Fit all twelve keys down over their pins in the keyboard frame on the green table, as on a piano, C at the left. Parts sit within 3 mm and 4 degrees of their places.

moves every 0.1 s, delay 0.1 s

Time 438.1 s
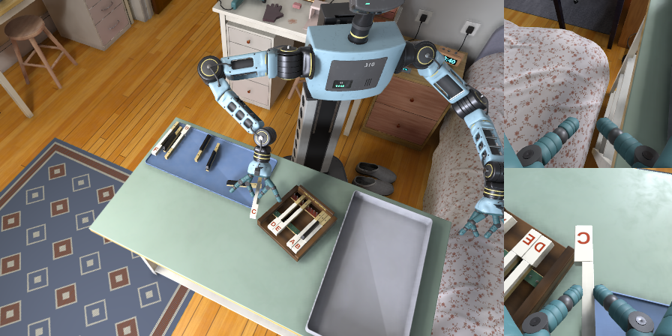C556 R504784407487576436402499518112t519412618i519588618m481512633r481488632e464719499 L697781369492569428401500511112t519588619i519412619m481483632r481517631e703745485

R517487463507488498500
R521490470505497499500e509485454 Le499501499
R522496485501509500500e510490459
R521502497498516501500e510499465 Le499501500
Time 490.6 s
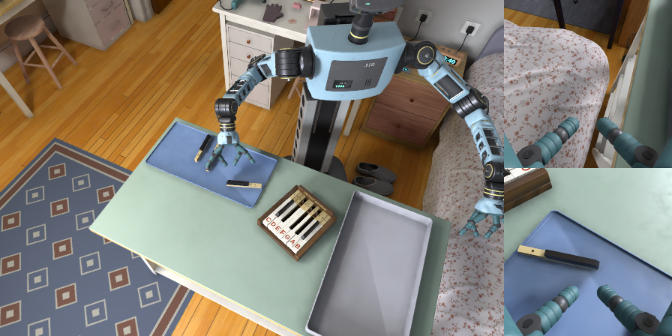C556 R477787447503576435400496491112t519412618i519588618m481517631r481483631e512757549 L697781369492569428401500511112t519588619i519412619m481483632r481517631e704744485

R459506540496524498500
R463511536496522498500
R468515531497518498500
R478517521498513499500
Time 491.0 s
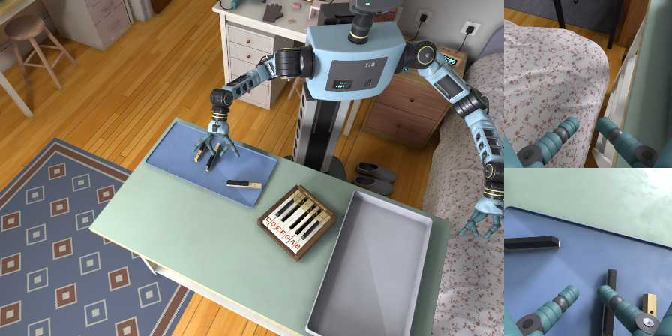C556 R463789460487573433402499518112t519412618i519588618m481517631r481483631e523758551 L697781369492569428401500511112t519588619i519412619m481483632r481517631e704744485

R487517513
R495512506499504500500
hold
hold
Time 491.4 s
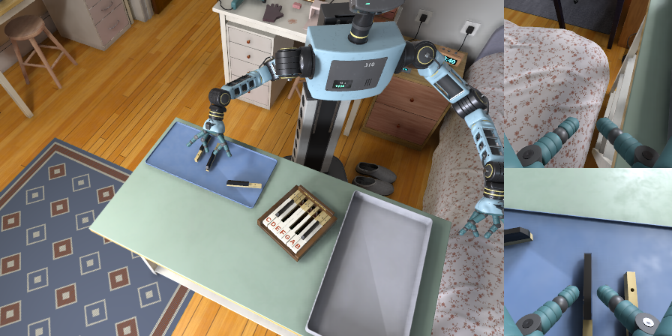C556 R457794465480572434404500529112t519412618i519588618m481517631r481483631e527759551 L697781369492569428401500511112t519588619i519412619m481483632r481517631e704744485

hold
hold
hold
R500505501
R501510501
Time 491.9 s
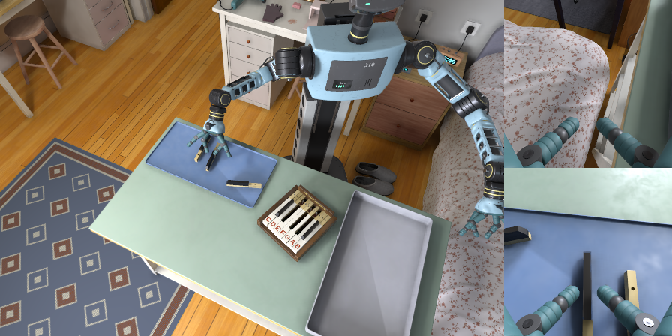C556 R458794465480572434404500530112t519412618i519588618m481517631r481483631e527760551 L697781369492569428401500511112t519588619i519412619m481483632r481517631e704744485

R501515501
R501515501
R500513501
R500509501
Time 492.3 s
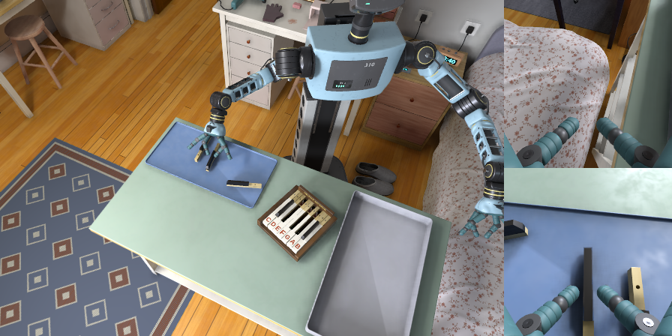C556 R458799465480572433404500529112t519412618i519588618m481517631r481483631e528760550 L697781369492569428401500511112t519588619i519412619m481483632r481517631e704744485

hold
hold
hold
hold
Rm500489499r500511499
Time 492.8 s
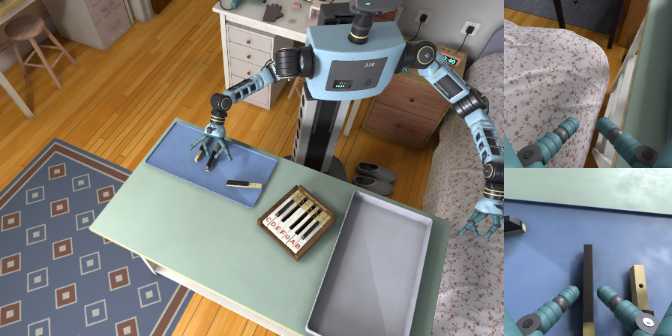C556 R458800465480572433404500530112t519412618i519588618m481517631r481483631e529761550 L697781369492569428401500511112t519588619i519412619m481483632r481517631e704744485

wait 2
Rm500492498r500508498
Rm500488496r500512496
Rm500484494r500515495
Rm500483492r500516494
Rm500482492r500517492
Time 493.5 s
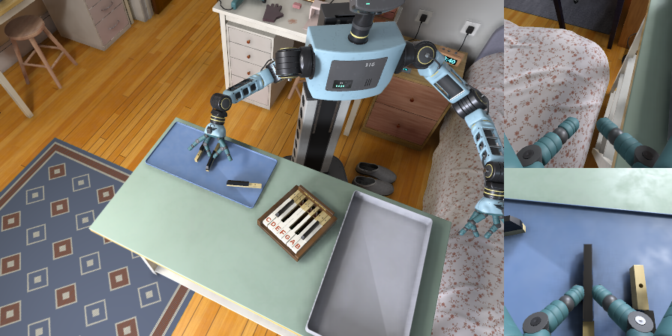C556 R458800465480572434404500530112t519412618i519588618m481510632r481490632e529761550 L697781369492569428401500511112t519588619i519412619m481483632r481517631e704744485

Rr500518492
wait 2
R499494501
R500486500
R503471497500501500500
R509460492
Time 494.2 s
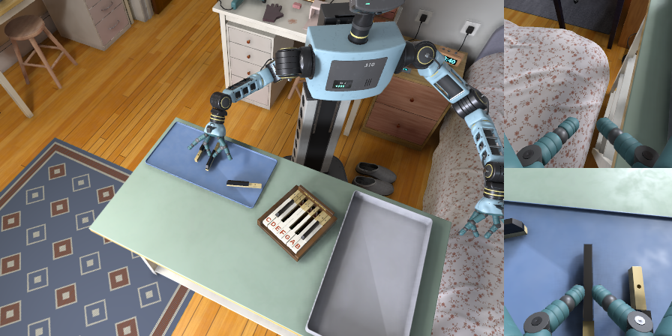C556 R458798465480572434404500530112t519412618i519588618m481510632r481490632e528761550 L697781369492569428401500511112t519588619i519412619m481483632r481517631e704744485

R523459480500503500500
R534465467500506500500
R533477450500508500500
R526486439499509500500
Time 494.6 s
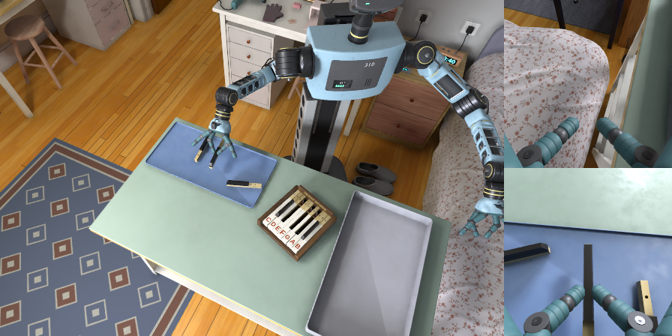C556 R465786458477572435406500534112t519412618i519588618m481510632r481490632e528760550 L697781369492569428401500511112t519588619i519412619m481483632r481517631e704744485

R524493433499508500500
R528496434499507499500
R537498439499507500500
R546498445500507500500e505522452
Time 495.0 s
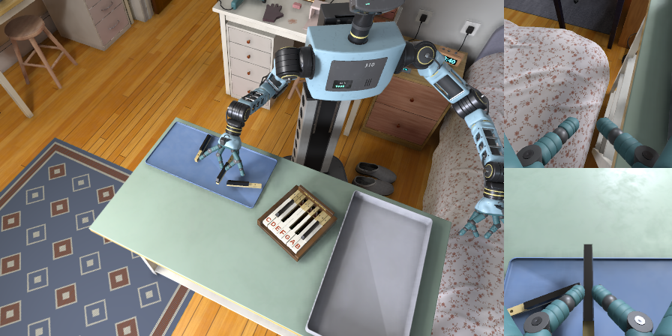C556 R474784437471572437409500542112t519412618i519588618m481510632r481490632e524770537 L697781369492569429401500511112t519588619i519412619m481483632r481517631e704744485

R555498452500507500500e514518458
R561498460500506500500e521514463
R566499470499507500500e529510472
R569499478499507500500e535506479
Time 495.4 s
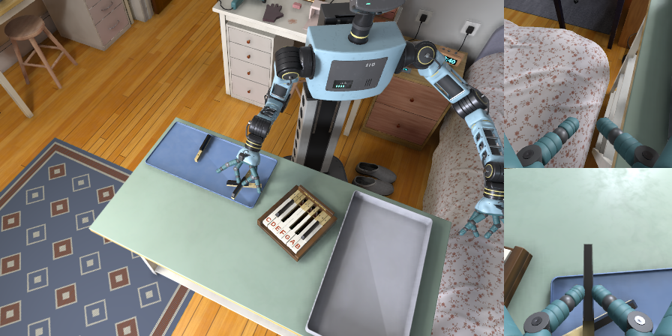C556 R492783421466572440413500549112t519412618i519588618m481510632r481490632e528777522 L697781369492569428401500511112t519588619i519412619m481483632r481517631e704744485

R570499482499508500500e537503480
R568499481500508499500e537501477
R565499472500509499500e527503465
R561499463500509499500e519502453
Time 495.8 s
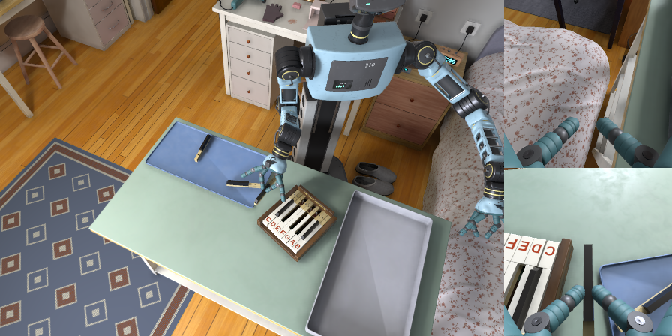C556 R515783415460572443418500558112t519412618i519588618m481510632r481490632e539779515 L697781369492569428401500511112t519588619i519412619m481483632r481517631e704744485

R558499455500509500500e511501443
R556499453499508500500e508498440
R553500455499507500500e504494440
R549502460499507499500e504491445
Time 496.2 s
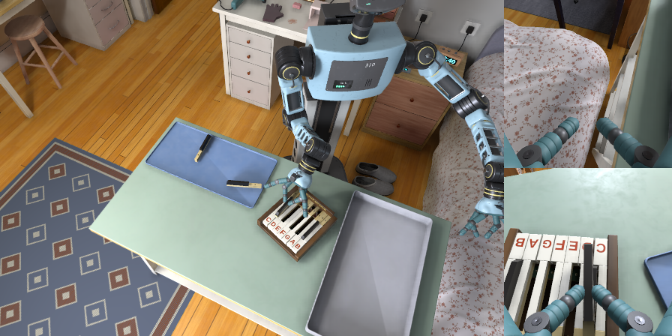C556 R534783401454572448425500566112t519412618i519588618m481510632r481490632e545779499 L697781369492569428401500511112t519588619i519412619m481483632r481517631e704744485

R541505468500506499500e506489455
R533508476500504499500e505490466
R523510485500502499500e501493478
R514510493500501499500e497496487
